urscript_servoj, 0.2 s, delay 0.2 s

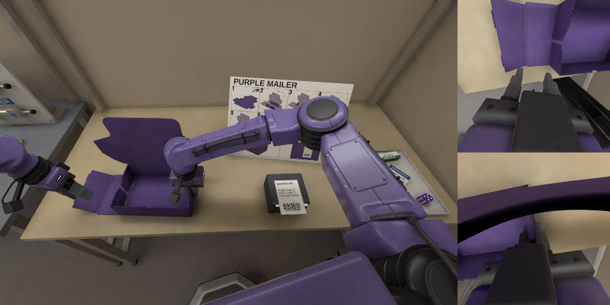R joints 93 14 70 93 -64 -84 120, 451 14 37, 0 0 -100, -30 -95 0, 13. L joints 133 58 28 99 -36 -73 12, 493 332 109, -4 -23 -97, -45 -87 22, 44. Torso joints 734. Base. Head -16 52. Camera 123 -20 643, 59 -17 -79, -27 -96 0
servoj([1.6268, 0.2474, 1.2205, 1.6306, -1.1146, -1.4584, 2.0895]) # right
rq_move(219) # right
servoj([2.3216, 1.0048, 0.4949, 1.7278, -0.6234, -1.2766, 0.2128]) # left
rq_move(135) # left
set_torso([0.734])
set_base([0.000, 0.000, 0.0000])
set_head([-0.2783, 0.9078])

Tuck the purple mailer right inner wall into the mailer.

servoj([1.6512, 0.4257, 1.1919, 1.7968, -1.1586, -1.4499, 1.9636]) # right
rq_move(231) # right
servoj([2.3657, 1.0336, 0.4452, 1.7578, -0.6200, -1.2503, 0.3530]) # left
rq_move(162) # left
set_base([0.000, 0.000, -0.0001])
set_head([-0.2754, 0.9065])
